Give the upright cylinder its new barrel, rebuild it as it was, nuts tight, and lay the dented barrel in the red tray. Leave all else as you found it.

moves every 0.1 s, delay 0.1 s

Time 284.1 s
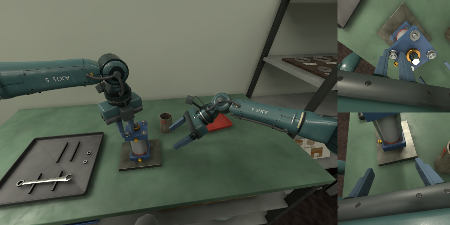C537 R503606350425565488485500599085e601561308 L466589341500600500570500572021e405529298

L500500500501442500500
L500500500500463500500
L500500500500486500500
L500500500
hold
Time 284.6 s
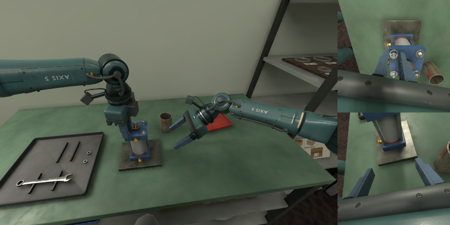C537 R503606350425565488485500599085e601561308 L466589341500600500510500600021e405528297

L500500500500500500479
hold
L500500500500505500500
L500500501500525500500
L500500501499548500500
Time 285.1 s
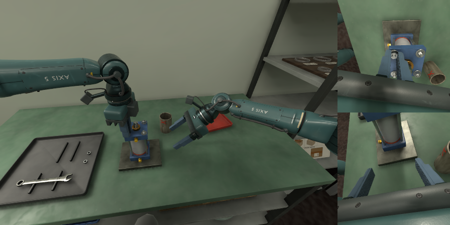C537 R503606350425565489485500599085e601561308 L466589341500600500516500599012e405528298

L500500501499560500500
L500500501499562499500e499503500
L500500501499562499500
L500500501500562499500
L501500501500563499500
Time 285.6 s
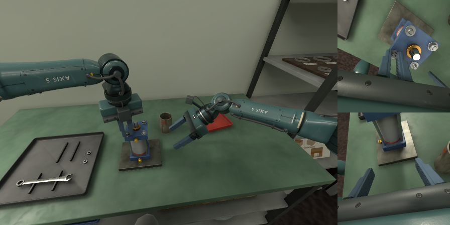C537 R503606350425565489485500599085e601561308 L466589340500600499594500534012e405530298

L501500501500563499500
L501500501499563499500
L501500501499562499500
L501500501499563499500
L501500501500562499500e500500500
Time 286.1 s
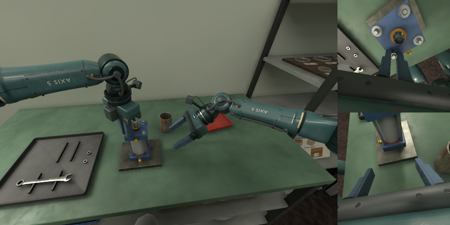C537 R503606350425565489485500599085e601561308 L465589340499600499571500430012e404533298

L502500501500562499500
L502500501499563499500
L502500501499563499500
L502500501499562499500
L502500501499562499500
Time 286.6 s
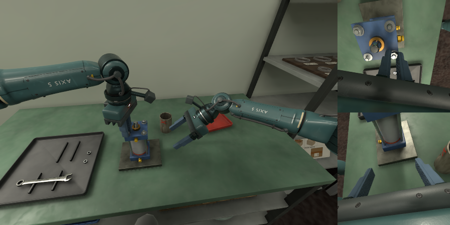C537 R503606350425565488485500599085e601561308 L465589341499600500468500405012e404535298

L502499500499561499500
L502499500499547499500
L502499500500532499500
L500500500500500500500
hold
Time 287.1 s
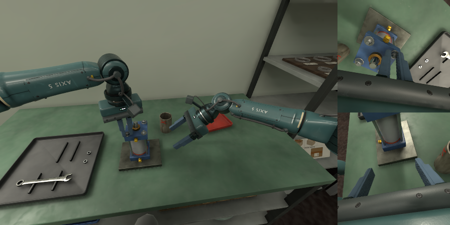C537 R503606350425565488485500599085e601561308 L465589341500600500410500456012e404537299

hold
hold
hold
L500500500500500500510
L500500500500500500509
hold
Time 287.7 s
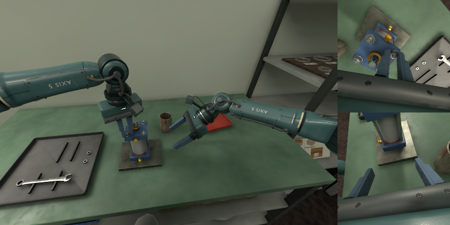C537 R503606350425565488485500599085e601561308 L465589341499600500414499448020e404537299

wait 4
L500494500
L500485500
L497475500500495500500
L491471500500488500500
L480477499500475500500
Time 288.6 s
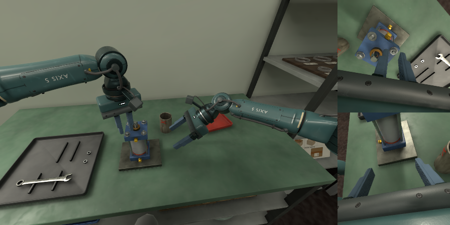C537 R503606350425565488485500599085e601561308 L465583341499600500416499446021e404534298

L468489499501462500500
L460498498501452500500
L457502498501448500500
L459505498500448500500e476498479
L460507498500448500500
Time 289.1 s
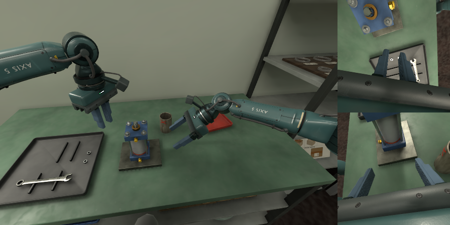C537 R503606350425565488485500599085e601561308 L449578340500600500469500405021e393532290

L462510498500448501500
L464514498500448501500
L467520498500448501500
L470526499501448501500
L475534499501448501500
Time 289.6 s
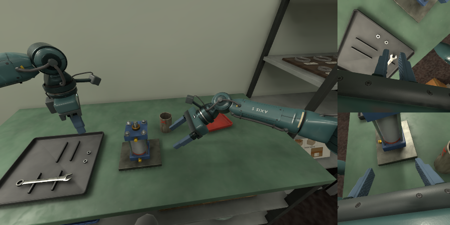C537 R503606350425565488485500599085e601561308 L431583339500600500551500414021e383534280

L480541499501449500500e491512490
L486548499501452500500
L492554499500455501500
L497549499500464500500
L500535500501475500500
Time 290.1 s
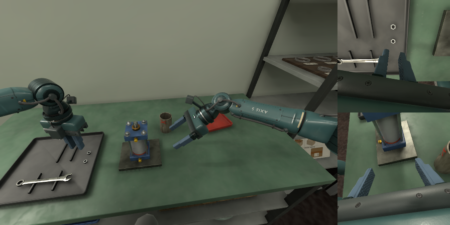C537 R503606350425565489485500599085e601561308 L419607338500600500600500496021e379542276

L500519500501486500500
hold
L500501500500499500500
hold
hold
L500505501
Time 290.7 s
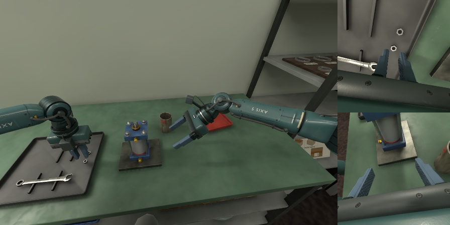C537 R503606350425565488485500599085e601561308 L419617338500600500598500520021e380546277

L500514501500501500500
L500519500
L500520499500501500500
L500514500
hold
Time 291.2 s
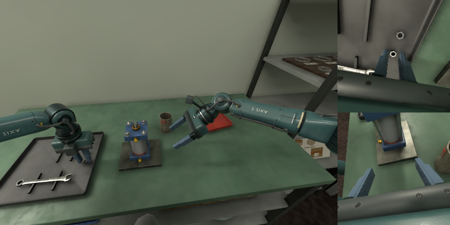C537 R503606350425565488485500599085e601561308 L419624338500600500598500519021e380549278

hold
L500500500500500500488
hold
hold
hold
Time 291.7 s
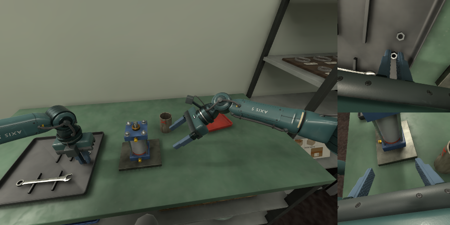C537 R503606350425565488485500599085e601561308 L419625339500600500598500519013e381549278

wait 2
L500491500
L500481500
L500465500500497500500
Re500500500 L500453500500492500500e497479496
L500442501500488501500
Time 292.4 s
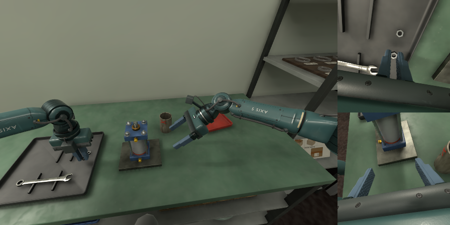C537 R503606350425565488485500599085e601561308 L419618338500600500598500520013e380547277

L503438501500485501500
L511438501500482500500
L522443501500480500500
L536454503499479500500
L549467504500479500500e525480525
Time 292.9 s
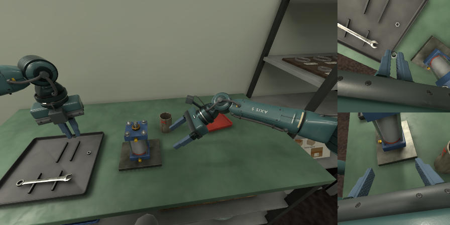C537 R503606350425565488485500599085e601561308 L424586339500600501588500547013e381534278

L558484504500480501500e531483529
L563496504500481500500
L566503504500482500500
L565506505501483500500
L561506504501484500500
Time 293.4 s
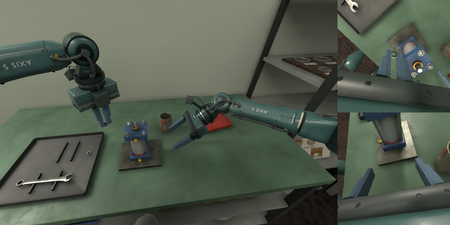C537 R503606350425565489485500599085e601561308 L454578341499600500566501575013e397527292

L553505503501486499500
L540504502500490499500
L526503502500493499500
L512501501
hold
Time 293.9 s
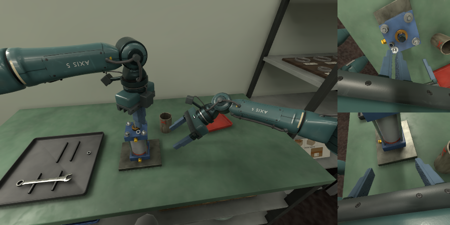C537 R503606350425565488485500599085e601561308 L477580342500600500549501587008e415527302

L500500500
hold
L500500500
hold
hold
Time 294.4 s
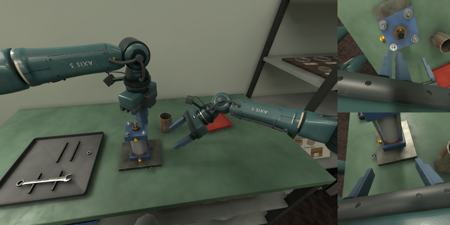C537 R503606350425565488485500599085e601561308 L479581342500600500548500588008e416527302

hold
R506500501 L503500496500513500513
R514500502 L506501492500528500500
R524500504 L510501489500541500500
R529500504 L512501488499549500500
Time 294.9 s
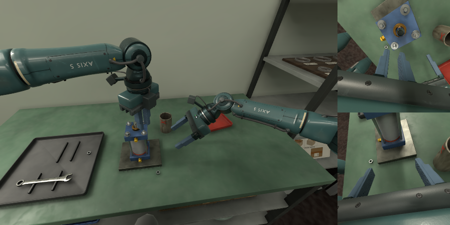C537 R506606351425565489485500599085e602561307 L480581341500600500563500577022e416527303

R525500504 L512501487499552500500
R518500503 L511501486500552500500
R509500502 L511501486500552500500
L512502486499553500500
R500500500 L512502486499553499500
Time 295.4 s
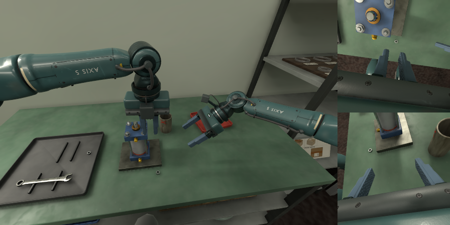C537 R516606352425565489485500599085e607560303 L486581334500600500600500497021e418530304

L511502487499552499500
L510505488500552500500
L509509490500552500500
L507514492499552500500
L504518495499553500500
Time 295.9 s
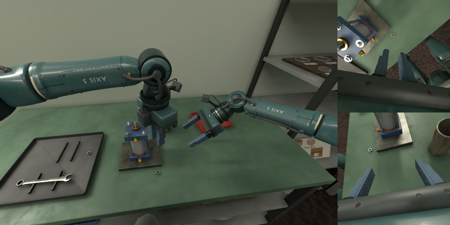C537 R516606352425565488485500599085e607560303 L492584327500600501555501417021e421533305

L502523497499553500500
L501527499499551499500
L500534500500547499500
L498540501500540500500
L496544502500524500500
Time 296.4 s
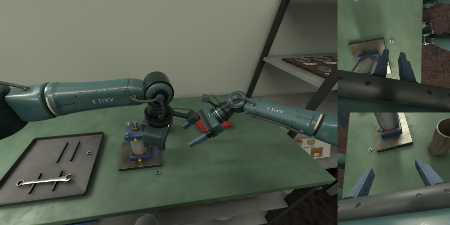C537 R516606352425565488485500599085e607560303 L493597326500600500466500406021e421542306

L496544503500509500500
L496537502500502500500
L498527501
L499514501
hold
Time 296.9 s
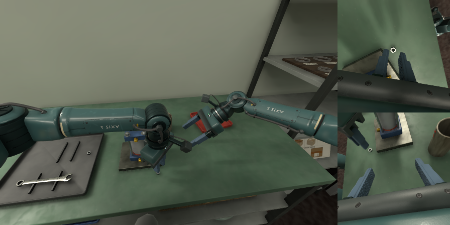C537 R516606352425565488485500599085e607560303 L491617327500600500446500416021e421553306

L500500500
hold
L500501500
L498509501
L496517501
L496520501
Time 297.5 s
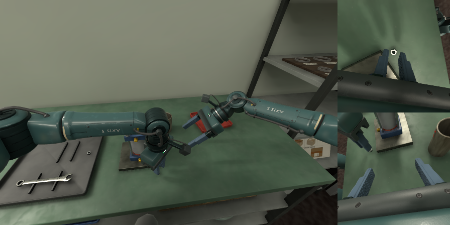C537 R516606352425565488485500599085e607560303 L491621327500600500447500415021e421554305

L498517502
L499510501500501500500
hold
hold
L500500500500500500488
hold
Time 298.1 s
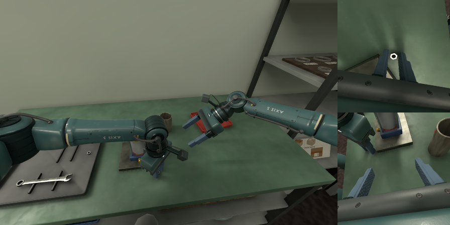C537 R516606352425565488485500599085e607560303 L490627328500600500446500416021e421557305

hold
hold
hold
hold
L501491499
L502480498
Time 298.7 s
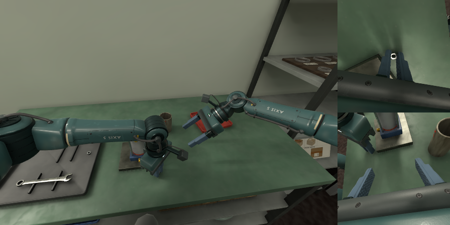C537 R516606352425565488485500599085e607560303 L490626328500600500446500416013e421557305

L503465498
L504453498500499500500e500472503
L504443498500493500500
L504442498500485500500
L502450499500471500500
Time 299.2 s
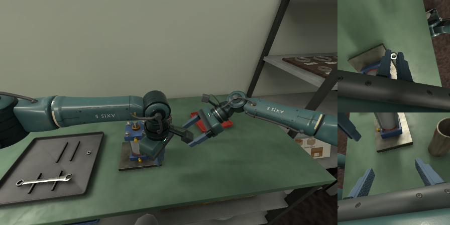C537 R516606352425565488485500599085e607560303 L492603327500600500452501413013e420546306

L501461500500458500500
L499469501500451500500
L498474502500451500500
L496479504500451500500
L495483506500450500500
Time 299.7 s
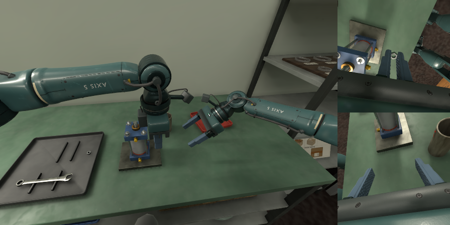C537 R516606352425565488485500599085e607560303 L492585327500600500527500404013e420535305

L494489508500450500500
L492493510500450501500
L491497511500451501500
L490499513501451500500
L489501513501451500500e495492497
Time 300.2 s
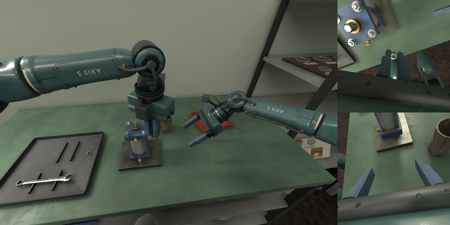C537 R516606352425565488485500599085e607560303 L488580332500600500592500461013e419531304

L489501513501450500500e495492497
L490500512501451500500
L490500512500451500500
L490500513500450501500
L490500513500452501500
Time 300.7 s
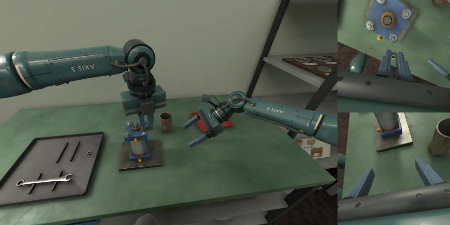C537 R516606352425565488485500599085e607560303 L482581338501600500588500548013e416528303

L492500511501459500500
L493500508501467500500
L496500504500481500500
hold
hold
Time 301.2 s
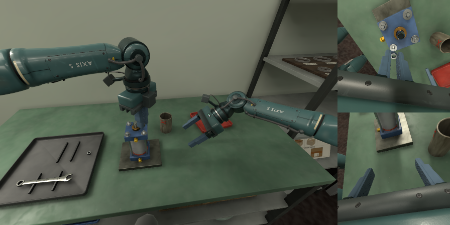C537 R516606352425565488485500599085e607560303 L479581343500600500548500588013e416527302

L500500500500500500500
hold
L500501500
L500507500
L500512499
L500514499
L500512500
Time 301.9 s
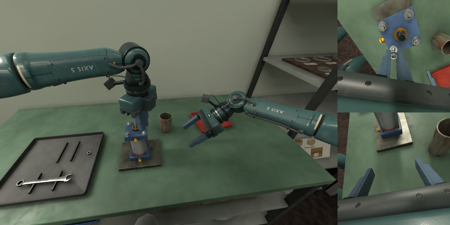C537 R516606352425565488485500599085e607560303 L479584342500600500548500588013e416528303

L500511500
L500509500
L500506500
hold
hold
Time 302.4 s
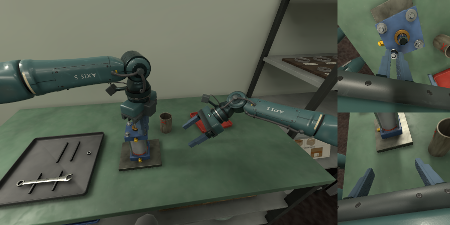C537 R516606352425565488485500599085e607560303 L479588343500600500547500588013e416531303

L500502500500523500500
L500502500499546500500
L501502501499559499500
L501502501499562499500
L501502500500563499500
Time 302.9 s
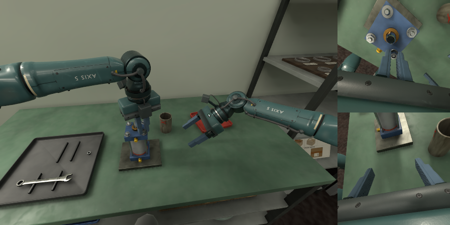C537 R516606352425565488485500599085e607560303 L479588343500600500590500543013e415532303

L501502500500563500500
L501502500500563500500
L501502500499563499500
L501502500499564499500
L501502500499563499500
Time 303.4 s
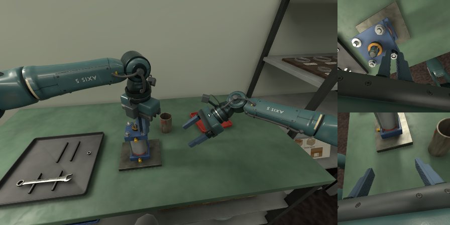C537 R516606352425565488485500599085e607560303 L479588343500600500577500437013e415535304

L501502500499562500500
L501502500499563500500
L501502500499564499500
L501502500499563499500e500500500
L501502500499563499500
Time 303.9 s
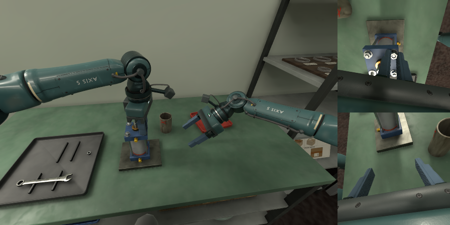C537 R516606352425565488485500599085e607560303 L479588343500600500476500403013e415537304

L501502500499562500500
L501502500499563499500
L501502500499563499500
L500502500500563499500
L500502500500563499500
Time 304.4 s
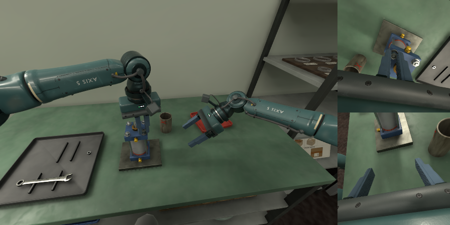C537 R516606352425565488485500599085e607560303 L479588342500600500402500479013e415538304

L500501500499563500500
L500501500499559500500
L501501500499539500500
hold
hold
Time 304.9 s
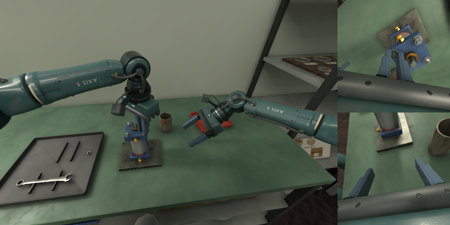C537 R516606352425565488485500599085e607560303 L479588342500600500422500563013e415539304

hold
L501501500500484500510
L501501500501466500508
L500501500501451500500
L500500500501443500500
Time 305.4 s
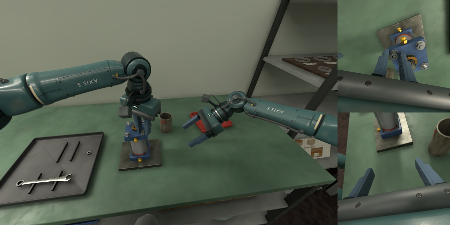C537 R516606352425565488485500599085e607560303 L479589342500600500407500536021e415539304

L500499500500439500500
L501499501500437500500e501495500
L500500501500437500500
L500500500501438500500
L500500500501438500500
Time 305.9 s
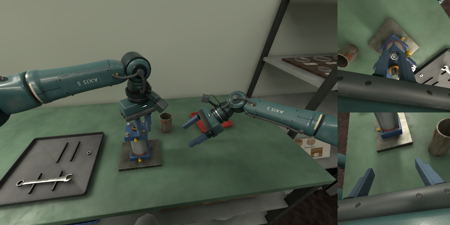C537 R516606352425565488485500599085e607560303 L479589343500600500426500432021e415538304

L500499500501438501500
L500500500500438501500
L500500500500439500500e499495499
L500500500501439500500
L500500500501438500500
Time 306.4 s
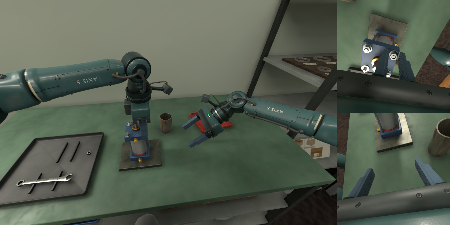C537 R516606352425565488485500599085e607560303 L479589343500600500528500404021e415536304

L500500500501438500500
L500500501500437500500
L500500501500437501500
L500500500500438501500
L500499499501439500500e500492499
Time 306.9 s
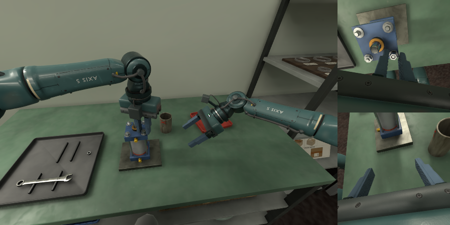C537 R516606352425565488485500599085e607560303 L479589343500600500599500484021e415535304

L500500500501438500500
L499500500500437501500
L500500500500438500500
L500500499501438500500
L499500499501443501500
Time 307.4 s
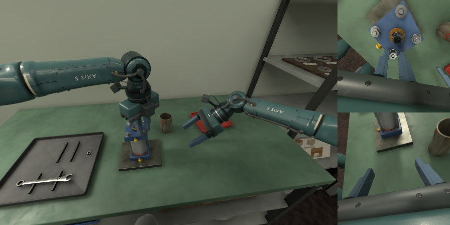C537 R516606352425565488485500599085e607560303 L479588343501600500557500582021e415532303

L500499500500463500500
L500500501500485500500
hold
L500500500
L500500500500503500489
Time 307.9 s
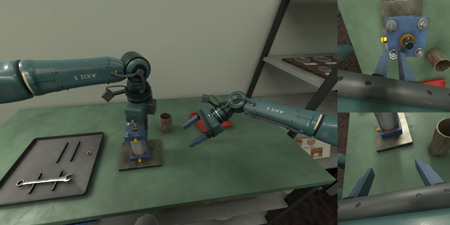C537 R516606352425565488485500599085e607560303 L479588343500600500516500599021e415530303

L500500500500517500500
L500500500499534500500
L500500500499549499500
L500500500500557499500
L500500500500561500500
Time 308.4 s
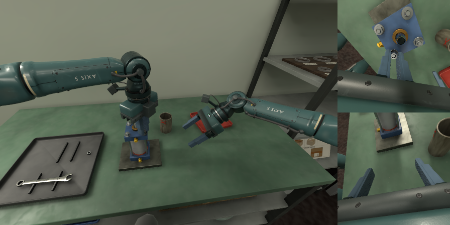C537 R516606352425565488485500599085e607560303 L479588342500600500556500583013e415532303

L501500500500562500500
L501500500499562500500
L501500500499563499500
L501500500499563499500
L501500500500562499500e500500500
